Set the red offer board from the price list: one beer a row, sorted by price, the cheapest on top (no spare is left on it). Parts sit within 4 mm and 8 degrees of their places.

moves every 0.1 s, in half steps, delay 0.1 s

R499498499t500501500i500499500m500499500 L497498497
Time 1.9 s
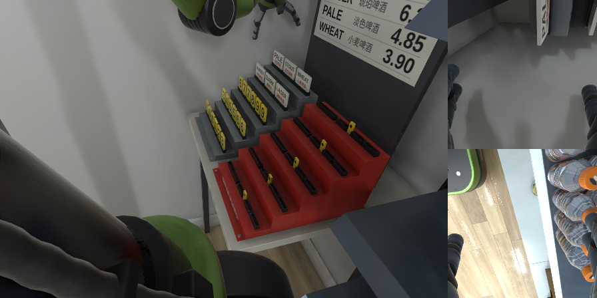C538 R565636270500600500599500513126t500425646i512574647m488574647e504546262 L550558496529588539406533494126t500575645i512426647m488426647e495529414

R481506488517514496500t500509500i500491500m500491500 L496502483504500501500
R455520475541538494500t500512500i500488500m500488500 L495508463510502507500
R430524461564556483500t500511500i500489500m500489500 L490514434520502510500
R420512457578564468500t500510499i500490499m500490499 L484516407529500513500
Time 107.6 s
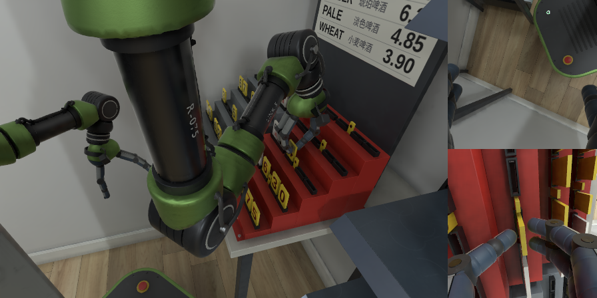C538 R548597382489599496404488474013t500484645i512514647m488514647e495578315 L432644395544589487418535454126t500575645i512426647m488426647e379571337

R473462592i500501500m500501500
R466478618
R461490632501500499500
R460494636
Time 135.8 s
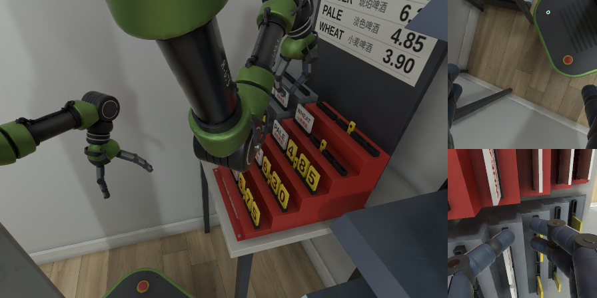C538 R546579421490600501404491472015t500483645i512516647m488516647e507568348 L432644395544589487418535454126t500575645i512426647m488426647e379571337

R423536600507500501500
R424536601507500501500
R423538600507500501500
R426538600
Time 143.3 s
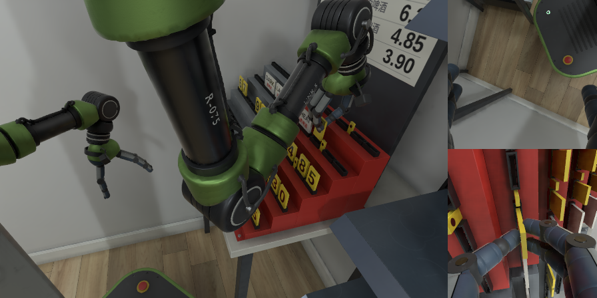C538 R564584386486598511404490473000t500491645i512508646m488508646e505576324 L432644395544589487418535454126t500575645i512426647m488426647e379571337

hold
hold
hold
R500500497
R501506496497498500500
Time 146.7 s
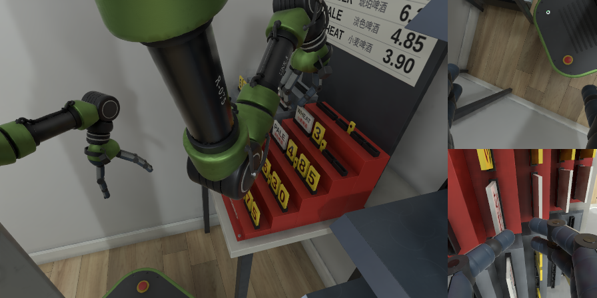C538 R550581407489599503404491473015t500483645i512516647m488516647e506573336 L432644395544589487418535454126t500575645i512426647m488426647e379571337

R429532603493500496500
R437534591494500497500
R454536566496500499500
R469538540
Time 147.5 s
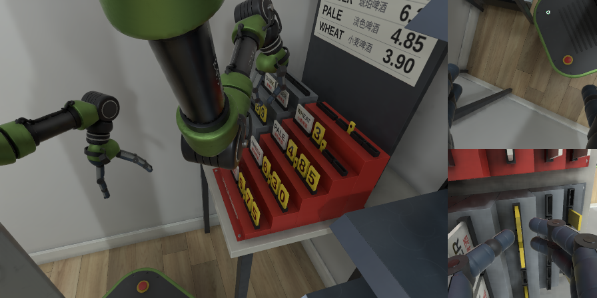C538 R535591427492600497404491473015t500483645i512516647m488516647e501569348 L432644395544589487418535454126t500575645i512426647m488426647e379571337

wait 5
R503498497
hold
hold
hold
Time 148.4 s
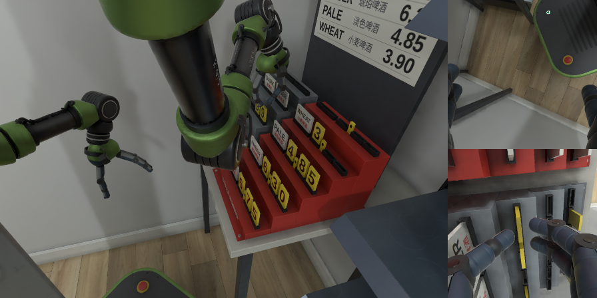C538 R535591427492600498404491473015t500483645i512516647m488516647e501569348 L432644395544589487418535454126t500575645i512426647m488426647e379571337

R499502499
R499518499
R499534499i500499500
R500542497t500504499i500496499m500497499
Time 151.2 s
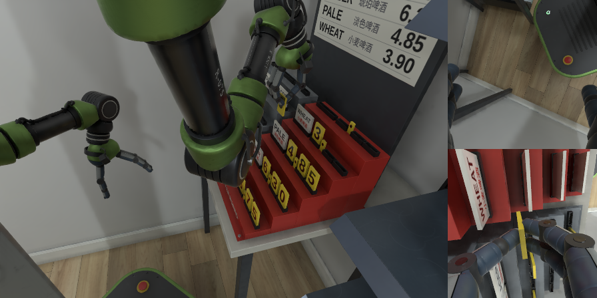C538 R548580407491600498404491473000t500491645i512507646m488508646e505572339 L432644395544589487418535454126t500575645i512426647m488426647e379571337

R566460379499500501500
R566458379
R566460379
R565468381497500500500
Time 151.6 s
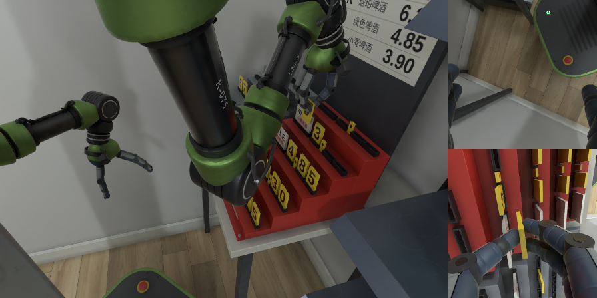C538 R558574389490600498404490473000t500491645i512507646m488508646e507574334 L432644395544589487418535454126t500575645i512426647m488426647e379571337

R561484388
R543522420
R523556456499500501500
R505572486
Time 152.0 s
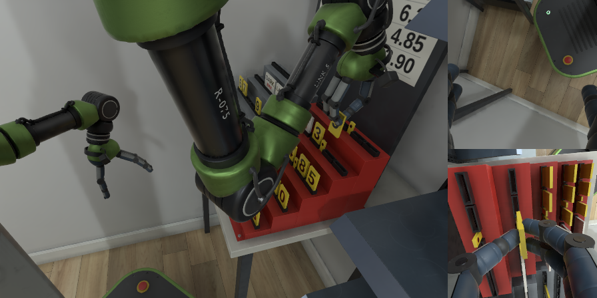C538 R567573373490599498404490473000t500491645i512507646m488508646e510575328 L432644395544589487418535454126t500575645i512426647m488426647e379571337

R498562496
R497538500
hold
R499504499
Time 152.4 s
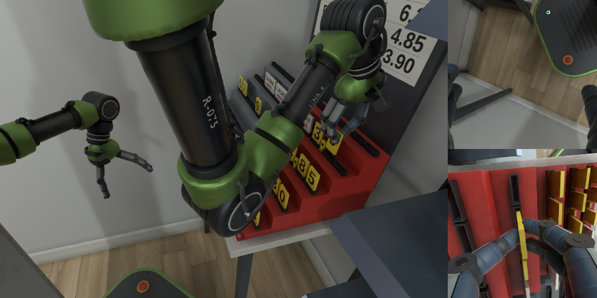C538 R568583372489599497404489473000t500491645i512507646m488508646e505577322 L432644395544589487418535454126t500575645i512426647m488426647e379571337

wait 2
R499500499
R499504499500502497500
R497508497
R497512497500502497500
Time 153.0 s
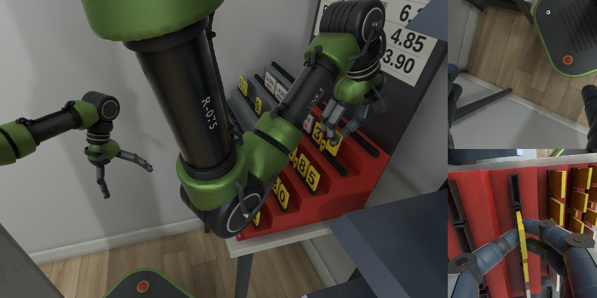C538 R568584372490599497404489474000t500491645i512507646m488508646e505577322 L432644395544589487418535454126t500575645i512426647m488426647e379571337

R498512496500502497500
R498514496500502497500
R500514497
R499514499
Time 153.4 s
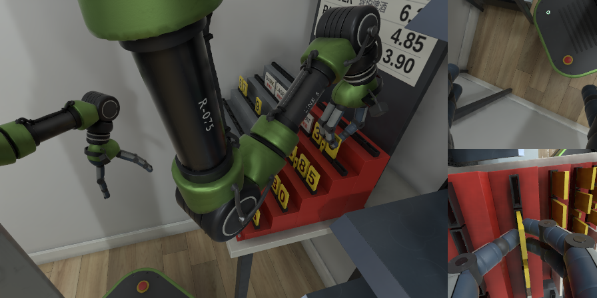C538 R568586372491600497404491475000t500491645i512507646m488508646e503577320 L432644395544589487418535454126t500575645i512426647m488426647e379571337

R499512499
hold
hold
hold
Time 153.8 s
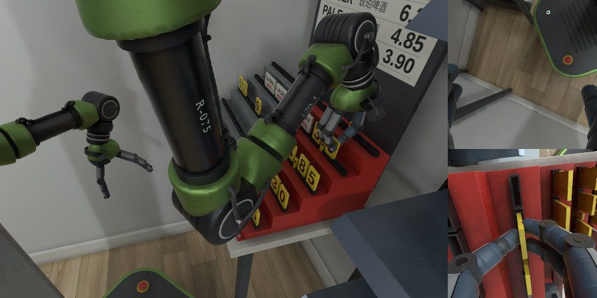C538 R568588372492600497404491475000t500491645i512507646m488508646e502577320 L432644395544589487418535454126t500575645i512426647m488426647e379571337

Rt500512494i500489495m500490496
Rt500506498i500495498m500495498
Rt500499500i500501500m500501500
Rt500498500i500502500m500502500
Rt500497500i500503500m500503500
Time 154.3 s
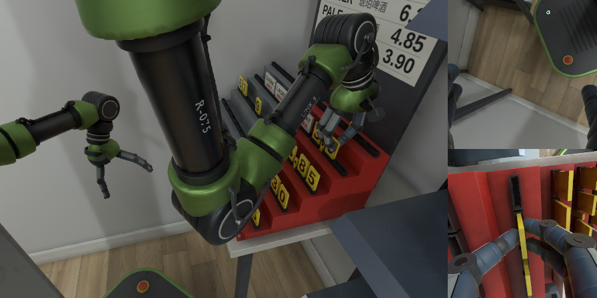C538 R568588372492600497404491475002t500490645i512509647m488509646e502577319 L432644395544589487418535454126t500575645i512426647m488426647e379571337

Rt500497500i500503500m500503500
Rm500503500
Ri500503500
Rt500499500
R499484499t500497500i500504500m500503500
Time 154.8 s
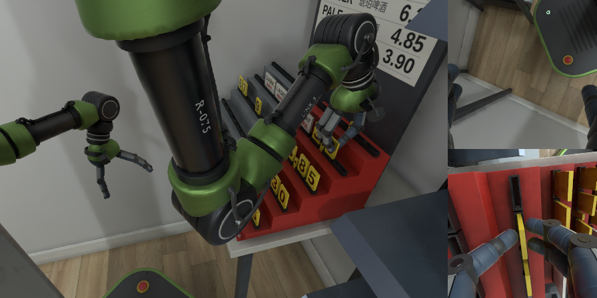C538 R568588372492600497404491475009t500486645i512512647m488512646e502577319 L432644395544589487418535454126t500575645i512426647m488426647e379571337

R497464500m500503500
R487440515
R468428536
R446444562t500499500
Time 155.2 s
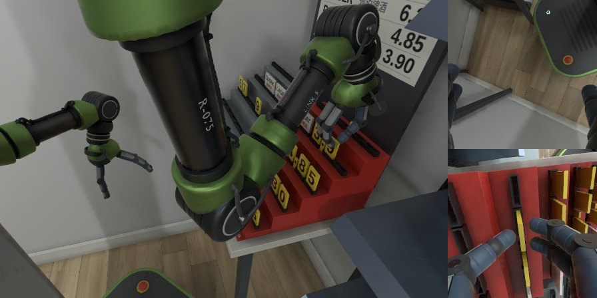C538 R567582373492600497404491475015t500484645i512516647m488515646e505576323 L432644395544589487418535454126t500575645i512426647m488426647e379571337

R429476581501500501500
R420510595
R414530598504500501500
R414538601
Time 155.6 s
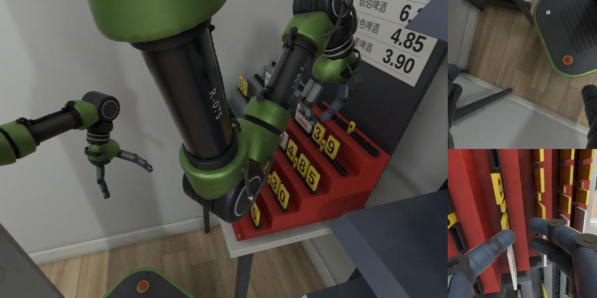C538 R557578384492600497404491475016t500483645i512516647m488516646e505576328 L432644395544589487418534454126t500575645i512426647m488426647e379571337

R414540601
R414540601504500501500
R414542601
R416542599504498501500
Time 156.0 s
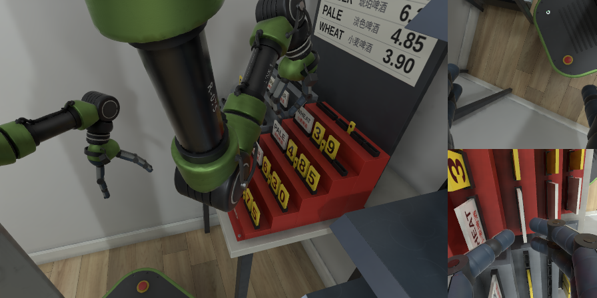C538 R543585402492600499404492475016t500483645i512516647m488516646e501575332 L432644395544589487418535454126t500575645i512426647m488426647e379571337

R416542599
R416540599504498501500
R416540599504500501500
R416540599
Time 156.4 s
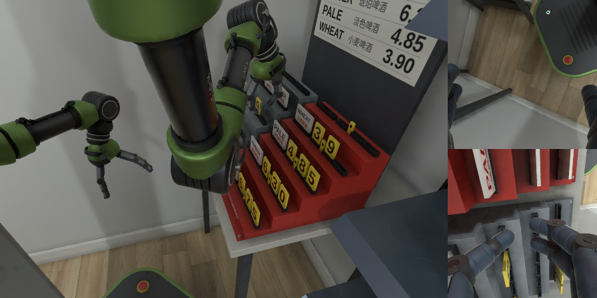C538 R529592419491600500404492474016t500483645i512516647m488516646e498573339 L432644395544589487418535454126t500575645i512426647m488426647e379571337

R416542599504500501500
R416542599
R416540599504500501500
R416540599504500501500
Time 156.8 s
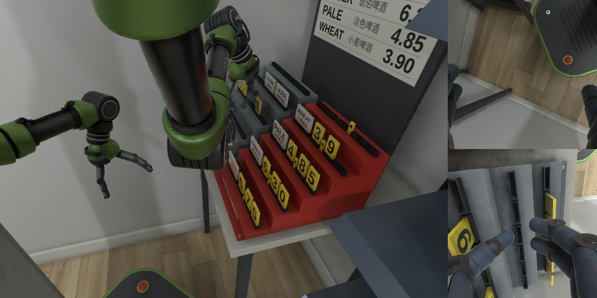C538 R515599436491600501404492474016t500483645i512516647m488516646e494570349 L432644395544589487418535454126t500575645i512426647m488426647e379571337

R417540598504500501500
R422538592504498501500
R432534581
R448532561504498501500
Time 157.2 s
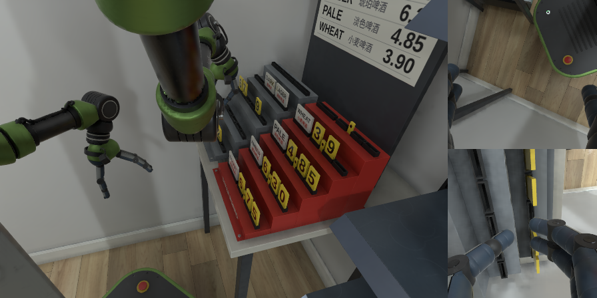C538 R501606452491600502404492474016t500483645i512516647m488516646e490563361 L432644395544589487418535454126t500575645i512426647m488426647e379571337

R464530540
R481524521
R493514507
hold
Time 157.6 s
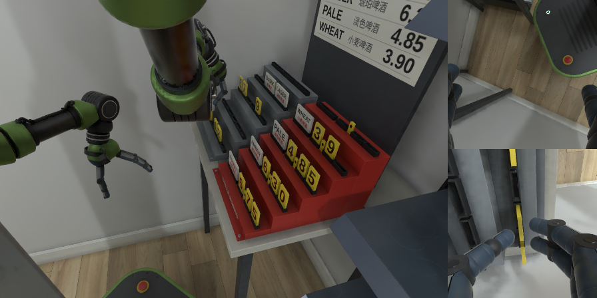C538 R493612461490599504404492473016t500483645i512516647m488516646e487558368 L432644395544589487418535454126t500575645i512426647m488426647e379571337

hold
hold
R500516497
R500532497i500499500
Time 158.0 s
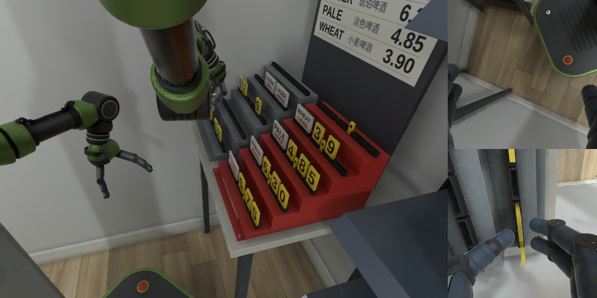C538 R493613461490599504404492473016t500483645i512516647m488516646e487558368 L432644395544589487418535454126t500575645i512426647m488426647e379571337

R503542497t500504499i500496499m500497499
R503536497t500502500i500498500m500498500
R503522497t500505498i500496498m500496499
R501510499t500499500i500499500m500501500
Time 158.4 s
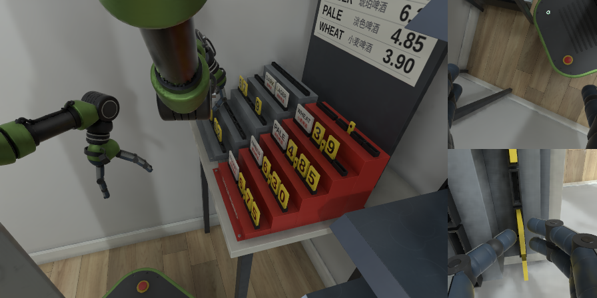C538 R493619461490599504404492473011t500485645i512513646m488514646e487558368 L432644395544589487418535454126t500575645i512426647m488426647e379571337

Rt500499501i500501501m500500501
Rt500501501i500498501m500498501
Rt500503501i500496501m500496501
Rt500505500i500494500m500495500
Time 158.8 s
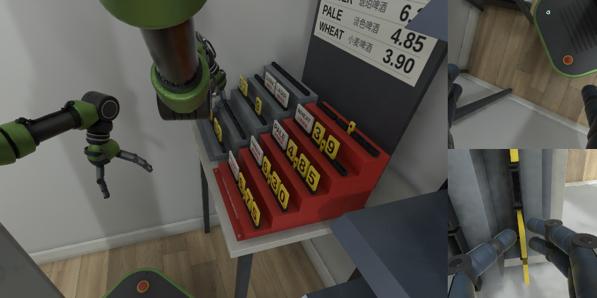C538 R493620462490599504404492473010t500486645i512513647m488513647e487558368 L432644395544589487418535454126t500575645i512426647m488426647e379571337

Rt500505500i500494500m500494500
Rt500505500i500494500m500494500
Rt500502499i500497499m500498499
Rt500508496i500493496m500494497
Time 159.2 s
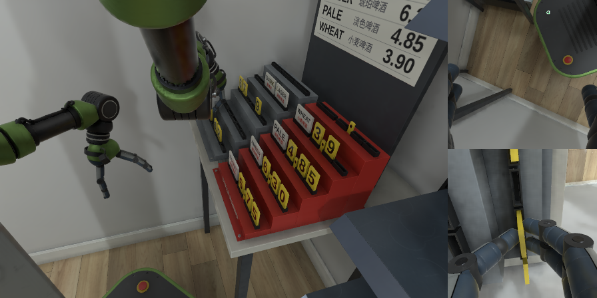C538 R493620462490599504404492473002t500489646i512508648m488508648e487558368 L432644395544589487418535454126t500575645i512426647m488426647e379571337

Rt500513493i500489494m500491495
R500496497t500515493i500488494m500489495
R500478497m500489495
R503456494
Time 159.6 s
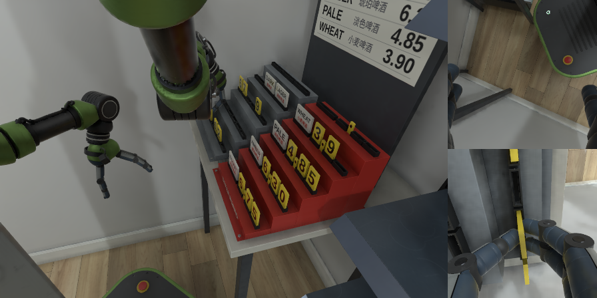C538 R493620461490599504404492473000t500491645i512507647m488508647e487558368 L432644395544589487418535454126t500575645i512426647m488426647e379571337

R513432482
R528418463
R548420435
R562432413
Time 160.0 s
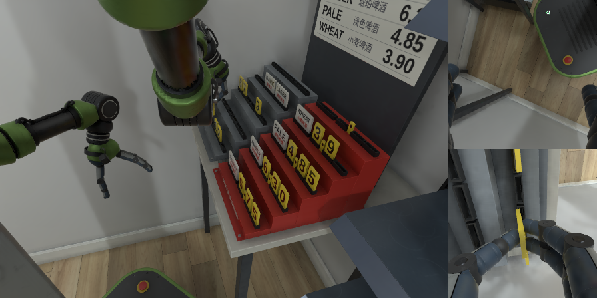C538 R496609458490599505404492473000t500491645i512507647m488508647e487559366 L432644395545589487418535454126t500575645i512426647m488426647e379571337

R573442402
R576446399
R577448397
R576448396
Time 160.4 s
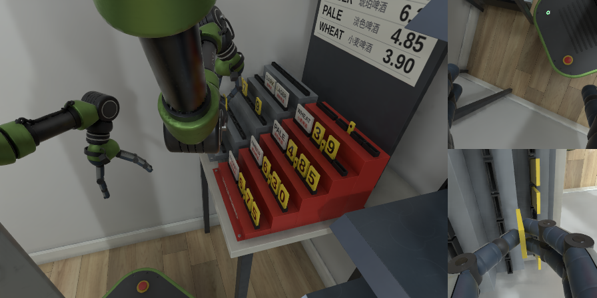C538 R509598441490599505404492473000t500491645i512507647m488508647e493568352 L432644395545589487418535454126t500575645i512426647m488426647e379571337

R576448396
R577448397
R576448399499502499500
R576448399500502497500
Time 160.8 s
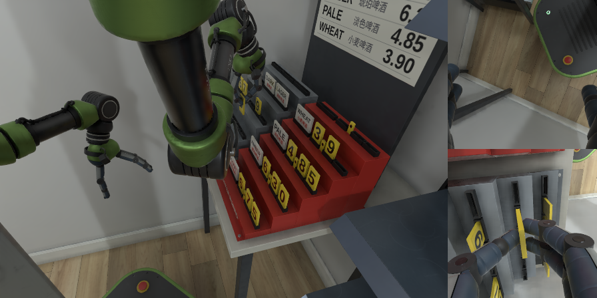C538 R522589424490599505404492473000t500491645i512507647m488508647e496573342 L432644395544589487418535454126t500575645i512426647m488426647e379571337

R574448397501502493500
R574448397502500489500
R573448396502500486500
R574446397502502483500
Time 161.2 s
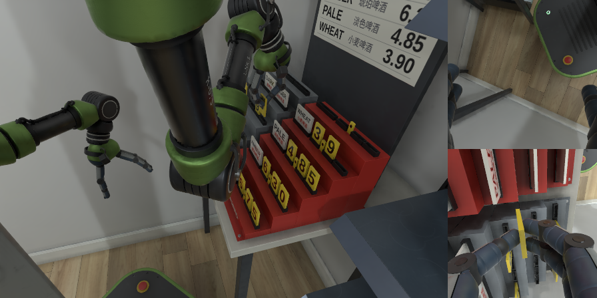C538 R533581410494600507404496473000t500491645i512507647m488508647e498575335 L432644395544589487418535454126t500575645i512426647m488426647e379571337

R574448397502502486500
R573448399502502489500
R573448399
R573448399498500496500
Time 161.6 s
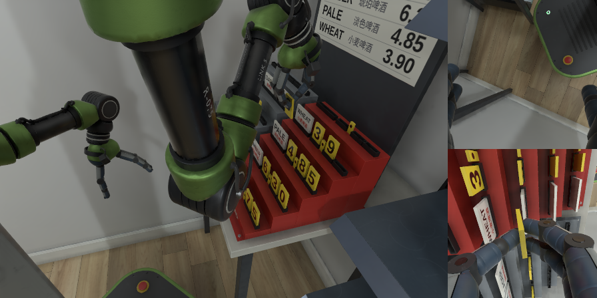C538 R548572391502600509403504474000t500491645i512507647m488508647e500576327 L432644395544589487418535454126t500575645i512426647m488426647e379571337

R576448399
R576450399497500500500
R577462397496500507500
R576482399495498514500
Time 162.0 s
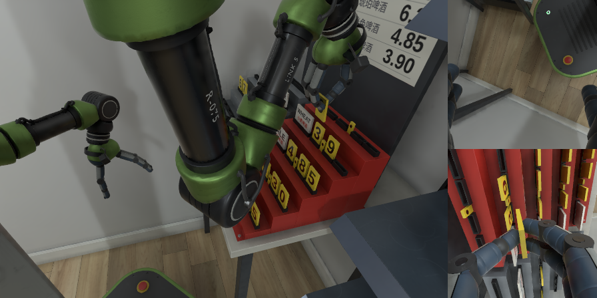C538 R559564376502600508403504474000t500491645i512507647m488508647e504576326 L432644395544589487418535454126t500575645i512426647m488426647e379571337

R565524413494498522500
R549566434494498522500
R529592462
R512594481497500506500
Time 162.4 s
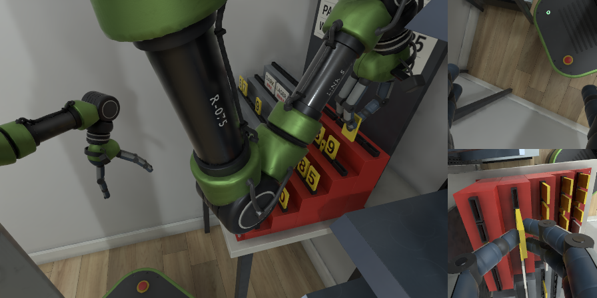C538 R570569363490599505404492473000t500491645i512507647m488508647e510575323 L432644395544589487418535454126t500575645i512426647m488426647e379571337

R500578494
R496560499
R497536500
hold
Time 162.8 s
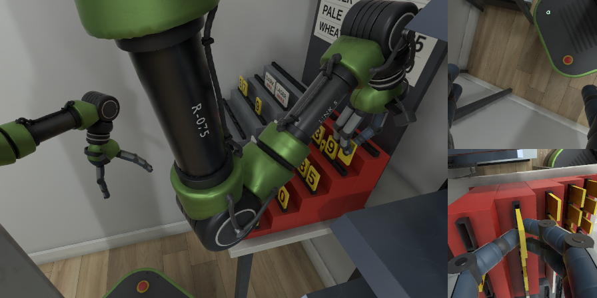C538 R570583361488599504404490473000t500491645i512507647m488508647e502578317 L432644395544589487418535454126t500575645i512426647m488426647e379571337

hold
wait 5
R497498500
hold
hold
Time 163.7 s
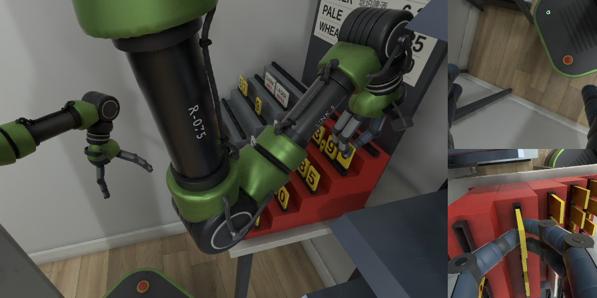C538 R570584362489599504404490473000t500491645i512507647m488508647e502578316 L432644395544589487418535454126t500575645i512426647m488426647e379571337

hold
R499500499
R499504499
R499508499500502500500
R499512499
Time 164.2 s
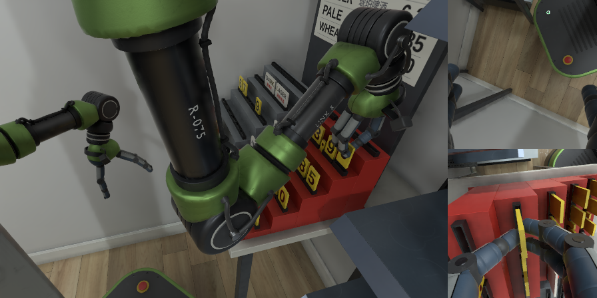C538 R570584362489599504404490473000t500491645i512507647m488508647e501578316 L432644395544589487418535454126t500575645i512426647m488426647e379571337

R499514499499502501500
R499514499
R499514499
R499514499
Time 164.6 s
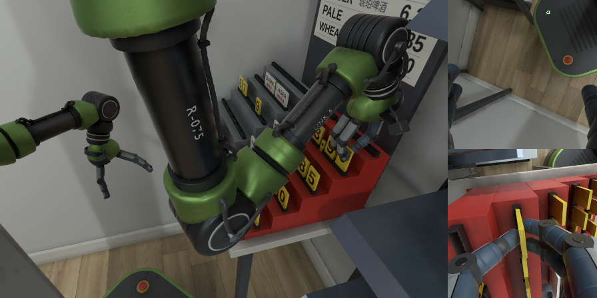C538 R570586362488599504404489474000t500491645i512507647m488508647e501578316 L432644395544589487418535454126t500575645i512426647m488426647e379571337

R497512497
R497508497
hold
hold
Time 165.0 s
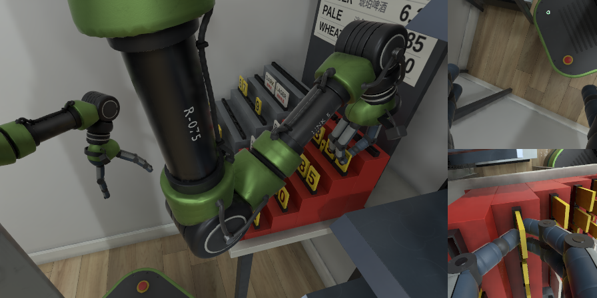C538 R570588362488599504404489474000t500491645i512507647m488508647e500578315 L432644395544589487418535454126t500575645i512426647m488426647e379571337

hold
Rt500509496i500492496m500492496
Rt500502499i500498499m500498499
Rt500499500i500501500m500501500
Rt500498500i500502500m500502500
Rt500497500i500503500m500503500
Rt500496500i500504500m500504500
Ri500503500m500503500
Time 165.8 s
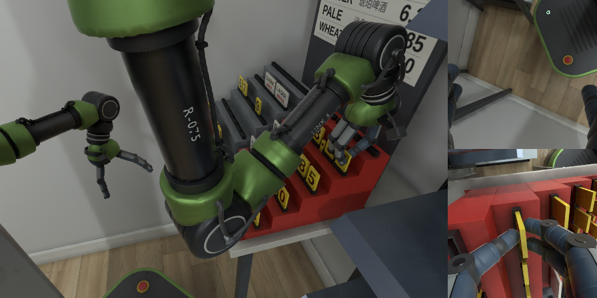C538 R570589362488599504404489474004t500488645i512510647m488510647e499578315 L432644395544589487418535454126t500575645i512426647m488426647e379571337

Rt500499500i500503500m500503500
R499492499t500498500i500504500m500504500
R499474499t500498500m500503500
R498456509
